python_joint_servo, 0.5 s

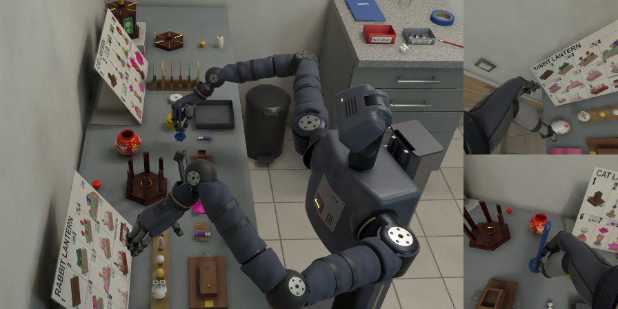R joints 76 116 -94 95 125 -35 -4, 353 -623 101, 21 39 -90, 88 -47 0, 0, tips 15 38 125, 16 57 126, 6 44 69, -10 41 62, -21 40 56. L joints 99 13 -65 79 59 -101 57, 610 20 342, 0 0 -100, -100 0 0, 96, tips 15 12 123, 21 -106 124, 4 -106 125, -13 -107 122, -28 -104 102. Torso joints 630. Base. Camera 804 872 1429, -30 -67 -68, -93 35 6
right.servo_j([1.328, 2.023, -1.641, 1.654, 2.174, -0.615, -0.072])
right.gripper.move(0.000)
right.move_thumb(0.015, 0.038, 0.125)
right.move_index(0.016, 0.057, 0.126)
right.move_middle(0.006, 0.044, 0.069)
right.move_ring(-0.010, 0.041, 0.062)
right.move_little(-0.021, 0.040, 0.056)
left.servo_j([1.726, 0.228, -1.128, 1.384, 1.033, -1.764, 0.995])
left.gripper.move(0.096)
left.move_thumb(0.015, 0.012, 0.123)
left.move_index(0.021, -0.106, 0.124)
left.move_middle(0.004, -0.106, 0.125)
left.move_ring(-0.013, -0.107, 0.122)
left.move_little(-0.028, -0.104, 0.102)
torso.move(0.630)
base.move(0.000, 0.000, 0.000)

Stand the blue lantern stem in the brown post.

right.servo_j([1.459, 2.052, -1.651, 1.642, 2.304, -0.933, -0.437])
right.move_thumb(0.016, 0.043, 0.123)
right.move_index(0.017, 0.052, 0.124)
right.move_ring(-0.010, 0.041, 0.061)
right.move_little(-0.021, 0.040, 0.055)
left.servo_j([1.726, 0.229, -1.129, 1.385, 1.033, -1.764, 0.995])
